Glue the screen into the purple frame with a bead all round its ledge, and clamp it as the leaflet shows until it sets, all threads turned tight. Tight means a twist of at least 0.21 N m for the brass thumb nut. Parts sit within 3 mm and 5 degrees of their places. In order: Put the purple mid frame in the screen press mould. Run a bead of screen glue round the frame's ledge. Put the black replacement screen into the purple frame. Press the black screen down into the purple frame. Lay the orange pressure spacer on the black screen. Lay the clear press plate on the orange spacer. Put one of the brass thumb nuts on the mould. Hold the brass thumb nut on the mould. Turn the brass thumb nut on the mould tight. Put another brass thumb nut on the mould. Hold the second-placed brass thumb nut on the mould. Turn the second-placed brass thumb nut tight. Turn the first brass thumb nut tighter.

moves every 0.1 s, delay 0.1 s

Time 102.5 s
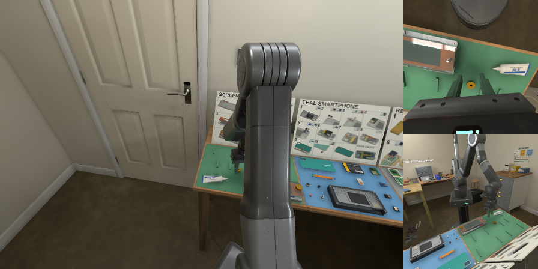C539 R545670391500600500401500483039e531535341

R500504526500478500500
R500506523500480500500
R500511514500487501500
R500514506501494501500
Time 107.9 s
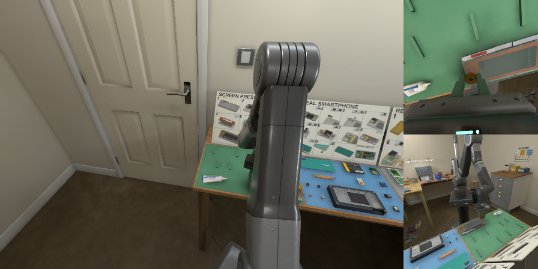C539 R558673380500600500592500461026e538533339

R500500499500545500500
R500500499501553500500
R500500499501553500500
R500500499500553501500
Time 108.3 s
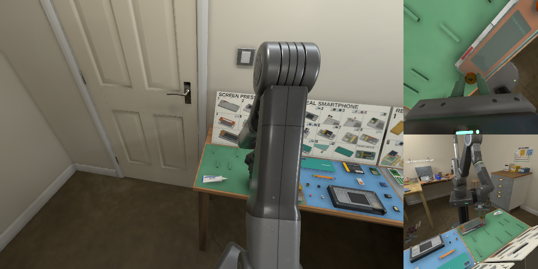C539 R558673379500600500542500409026e539533339

R500500500500553501500
R500500500500553500500
R500500500500552500500
R500500500500552500500
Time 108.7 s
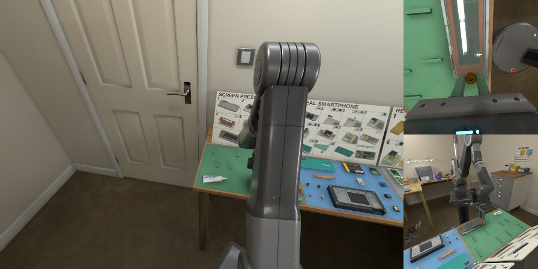C539 R558673380500600500463500407026e539533339

R500500500500553500500
R500500500500553500500
R500500500500553500500
R500500500500553500500
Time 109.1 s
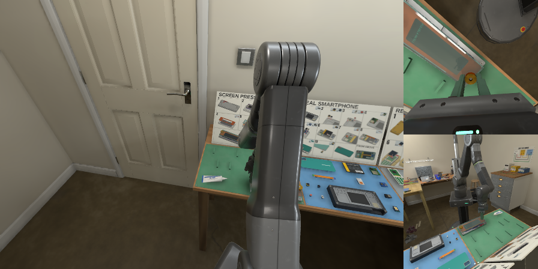C539 R558673380500600500407500462026e539533339

R500500500500553500500
R500500500500553500500
R500500500500553500500
R500500500500553500500
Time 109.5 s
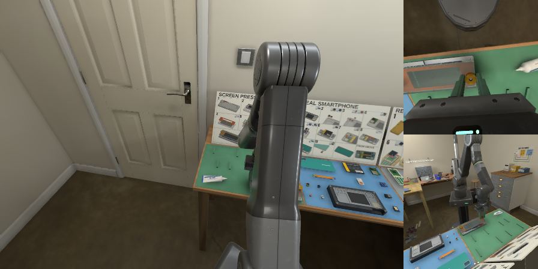C539 R558673380500600500409500541026e539534339

R500500500500553500500
R500500500500553500500
R500500500500553500500
R500500500500553500500
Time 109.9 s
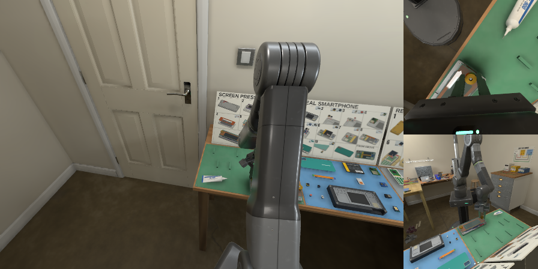C539 R558673380500600500467500594026e539534339

R500500500500553500500
R500500500500553500500
R500500500500553500500
R500500499500553500500
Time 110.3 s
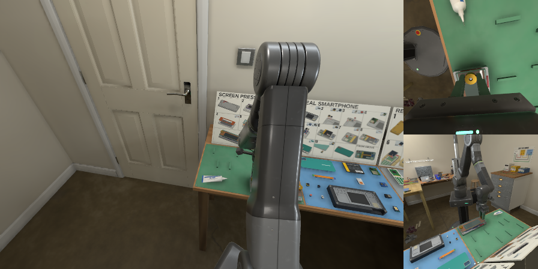C539 R558673380500600500546500589026e539534339

R500500499500553500500
R500500499500553500500
R500500499500549500500
R500500499500530500500
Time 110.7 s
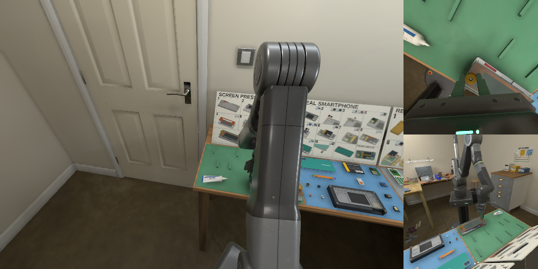C539 R558673379500600500595500531026e539534339

R500500499500510500500
hold
hold
R500500499500500500510
R500500499500500500507
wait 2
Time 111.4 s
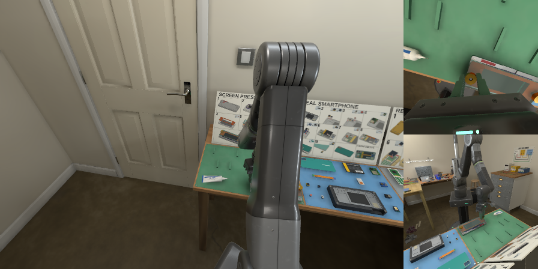C539 R558673380500600500598500522026e539534339

hold
hold
R500499499500489501500
R500499499500468500500
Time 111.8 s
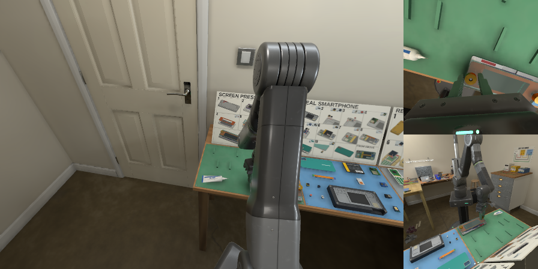C539 R558673379500600500597500524033e539534339

R500499499500453500500
R500499499500449500500
R500500499500449500500
R500500499500449500500
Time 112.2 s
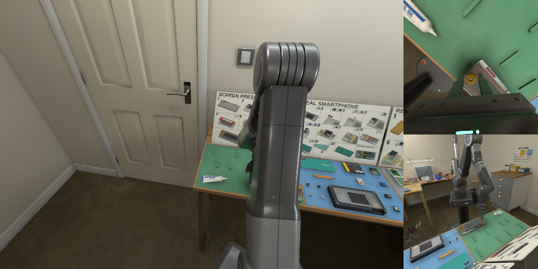C539 R558673380500600500559500581033e539534339

R500499499500448500500
R500499499500448500500
R500499499500449501500
R500500499500449501500
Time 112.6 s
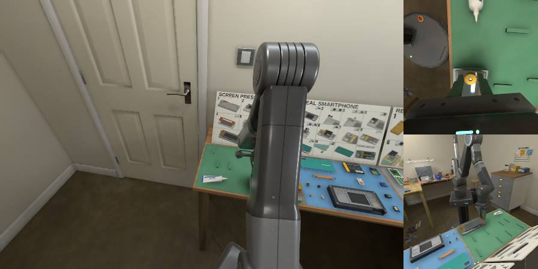C539 R558673380500600500485500599033e539534339

R500500499500449500500
R500499499501449500500
R500499499501448500500
R501499499500448500500
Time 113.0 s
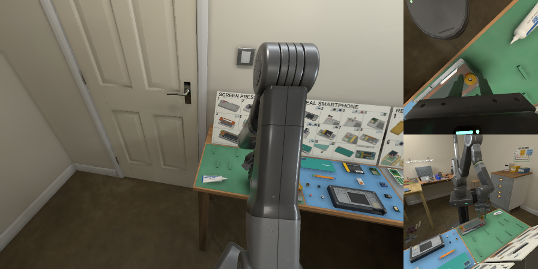C539 R558673380500600500419499559033e539534339

R500499499500449500500
R500499499500449500500
R500499499500449500500
R500500499500449500500
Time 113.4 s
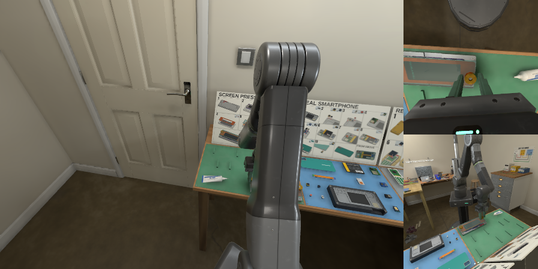C539 R558673380500600500401500485033e539534339

R500500499501449500500
R500499499501448500500
R501499498500448499500
R501499499500449499500
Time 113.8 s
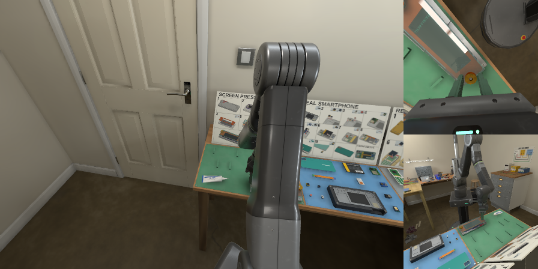C539 R558673380499600500433500425033e539534339

R500499499500449500500
R500499499500449500500
R500500499500449500500
R500500499500449500500
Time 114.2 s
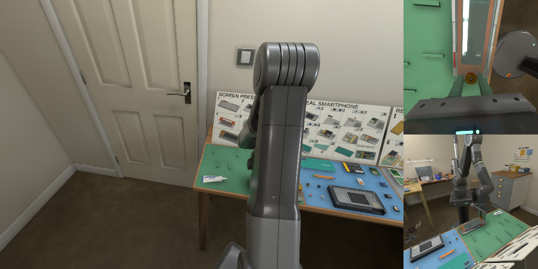C539 R558673380500600500515500401033e539534339

R500499499501448500500
R500499499501448501500
R500499499500461500500
R500499499500482500500
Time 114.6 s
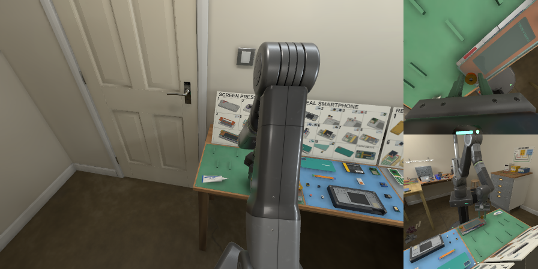C539 R558673380500600500575500434033e539534339

R500499498500495500500
hold
R500500499500500500467
hold
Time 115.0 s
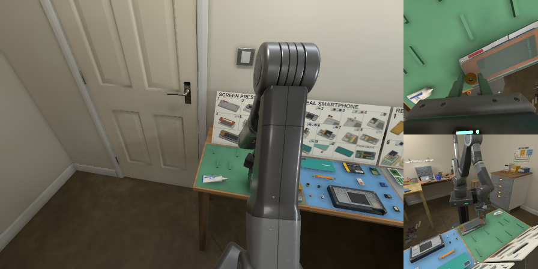C539 R558673380500600500585500447033e539534339

hold
hold
R500499499
hold
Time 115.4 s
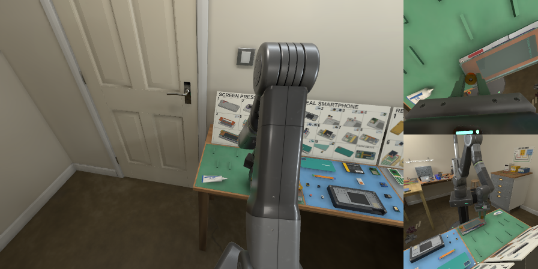C539 R558673380500600500585500447026e539534339

R500499499500512500500
R500499499500533500500
R500499499500547500500
R500499499500551500500
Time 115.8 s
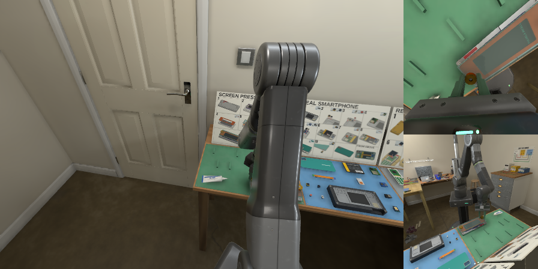C539 R558673379500600500555500417026e539534339

R500499499500551500500
R500499499500551500500
R500499499500552500500
R499499500500552500500
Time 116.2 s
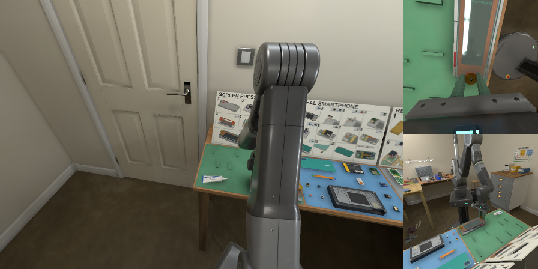C539 R558673379500600500480500402026e539534339

R499499500500551500500
R500499500500551500500
R500499500500551500500
R500499500500551500500
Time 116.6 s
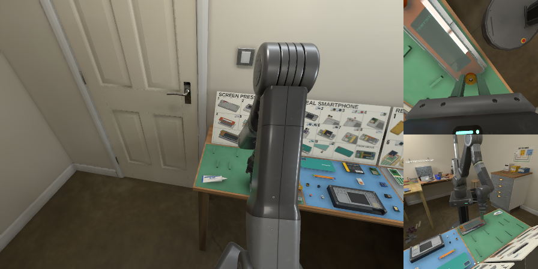C539 R558673379500600500417500445026e539534339

R500499500500552500500
R500499500501552500500
R500499500501551500500
R500499500500551500500
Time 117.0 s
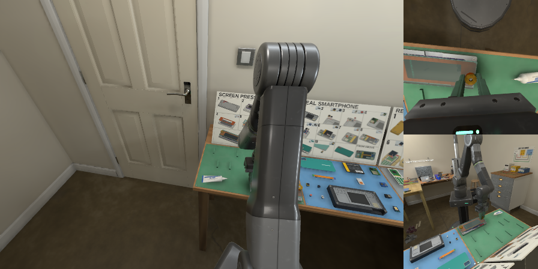C539 R558674379500600500402500520026e539534339

R500499500500551500500
R500499500500552500500
R500499500500552500500
R500499500500551500500
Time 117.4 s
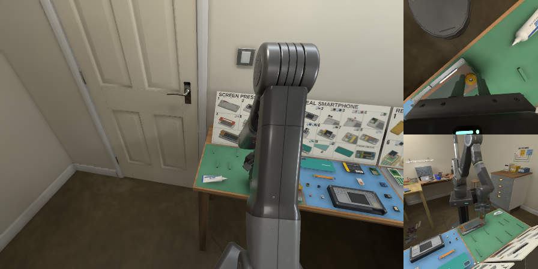C539 R558674379500600500445500584026e539534339

R500499500500551500500
R500499500500551500500
R500499500500551500500
R500499500500552500500
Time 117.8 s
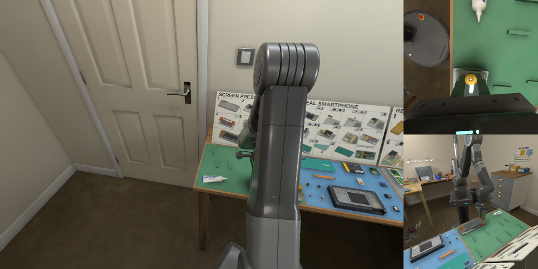C539 R558674380500600500520500598026e539534339

R500499499500552500500
R500499499500551500500
R500499499500551500500
R500499499500551500500
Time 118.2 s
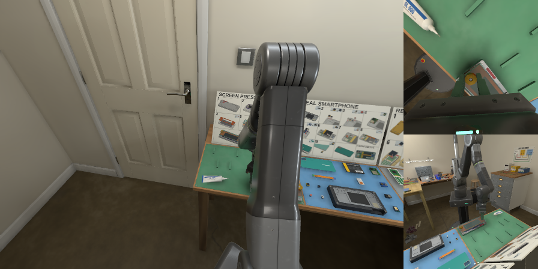C539 R558674379500600500583500555026e539534339

R500499499500540500500
R500499499500519500500
hold
hold
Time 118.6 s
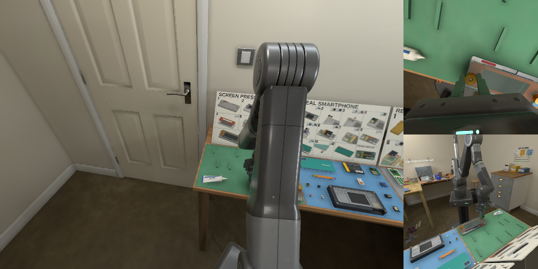C539 R558674380500600500598500522026e539534339

R500499499500500500510
R500499499500500500507
hold
hold
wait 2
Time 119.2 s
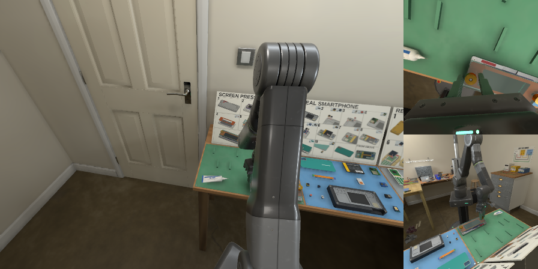C539 R558674380500600500598500522033e539534339

R500500499500497500500
R500500499500478500500
R500499499500459500500
R500499499500450500500
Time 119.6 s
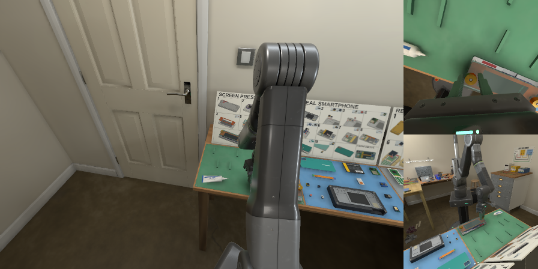C539 R558674380500600500590500544033e539534339

R500499499500449500500
R500499499500449500500
R500499499500449500500
R500500499500448500500
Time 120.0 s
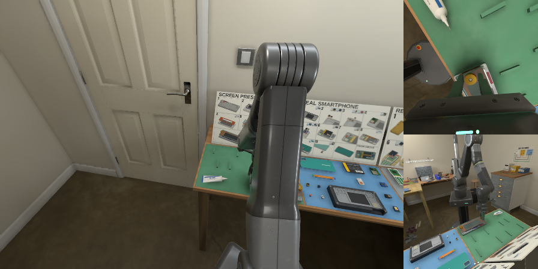C539 R558674380500600500533500594033e538534339

R500500499500448501500
R500499499500449501500
R500499499501449500500
R500499498501449500500
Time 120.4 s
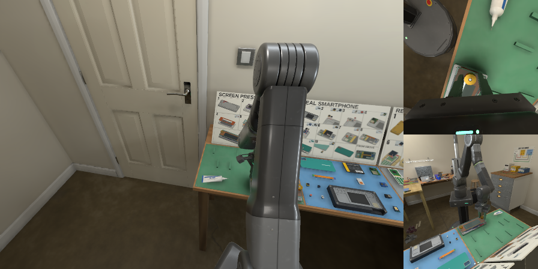C539 R558674380500600500457500590033e539534339

R500499498500449500500
R501499499500449500500
R501500499500448500500
R500500499500448500500
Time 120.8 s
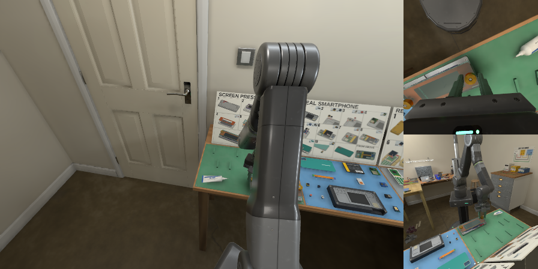C539 R558674380499600500406499533033e539534339

R500499499500449499500
R500499499501449500500
R500499499500449500500
R500499499500449500500
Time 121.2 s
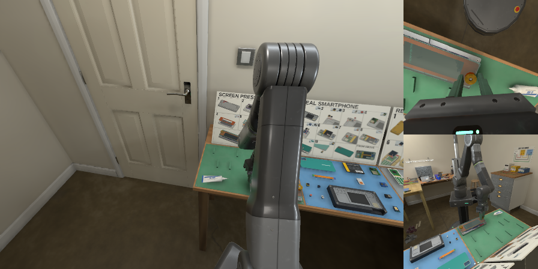C539 R558674380499600500410500457033e539534339

R500499499500448500500
R500499499501448500500
R500499499501449500500
R500500499500449500500
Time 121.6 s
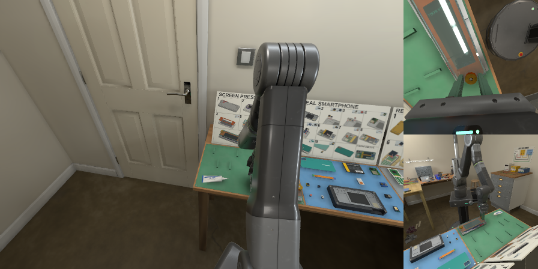C539 R558674380500600500467500406033e539534339

R500500499500449500500
R500499499500449500500
R500499499501449500500
R500499499501449500500
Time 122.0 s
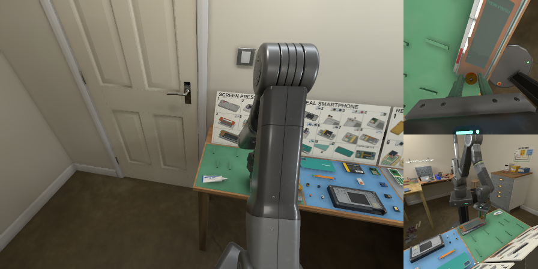C539 R558674380500600500543500410033e539534339

R500499499500452500500
R500499499500470500500
R500500499500490500500
hold
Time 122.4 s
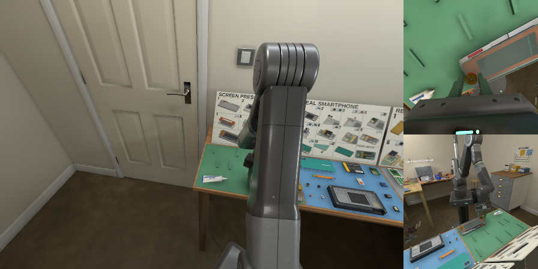C539 R558674380500600500584500446033e539534339

R500499499500500500467
hold
hold
hold
hold
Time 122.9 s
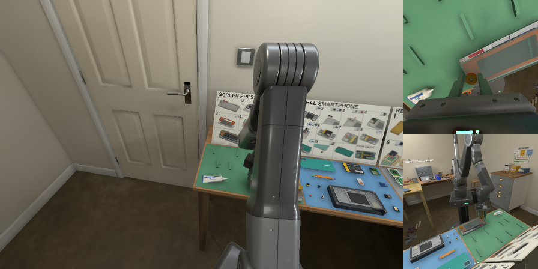C539 R558674380500600499585500447026e539534339

hold
R500499499501504500500
R500499499501522500500
R500500499500541500500
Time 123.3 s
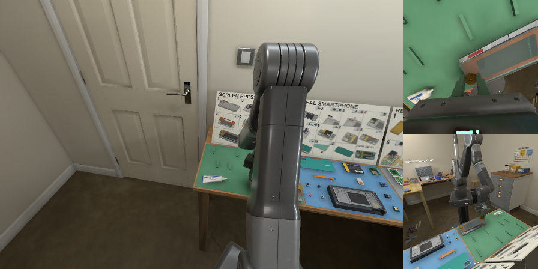C539 R558674379500600500581500441025e539534339

R500500499500550500500
R500500499500551500500
R500500499500551500500
R500500499500551500500
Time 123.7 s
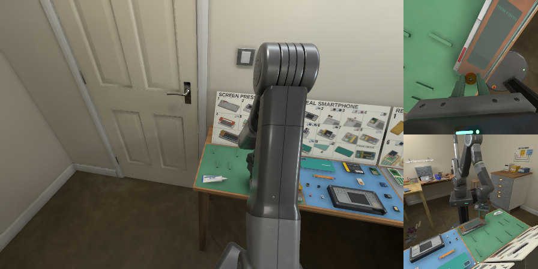C539 R558674379500600500519500402025e539534339

R500500500500552500500
R500500500500552500500
R500500500500551500500
R500500500500551500500
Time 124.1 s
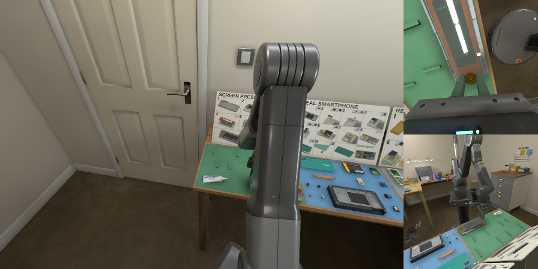C539 R558674380500600500444500417025e539534339

R500500500500551500500
R500500500500551500500
R500500500500552500500
R500500500500552500500
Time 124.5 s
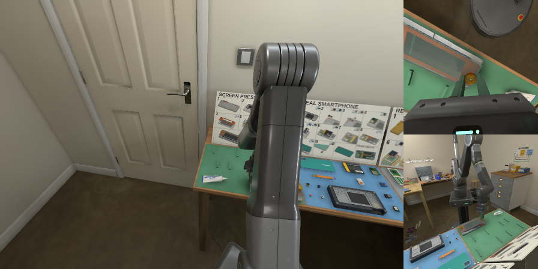C539 R558674380500600500402500481025e539534340

R500500500500551500500
R500500500500551500500
R500500500500551500500
R500500500500552500500
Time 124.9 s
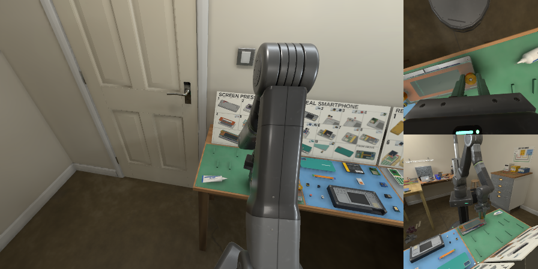C539 R558674379500600500417500556025e539534340

R500500500500552500500
R500500500500551500500
R500500500500551500500
R500500500500551500500
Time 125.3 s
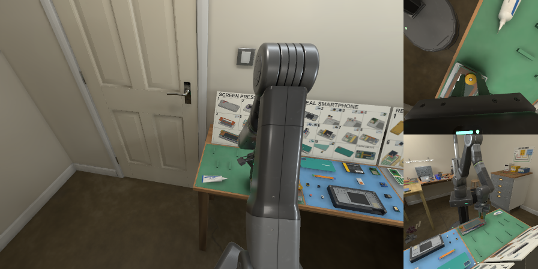C539 R558674380500600500481500598025e539534340

R500500500500551500500
R500500500500552500500
R500500499500552500500
R500500499500551500500
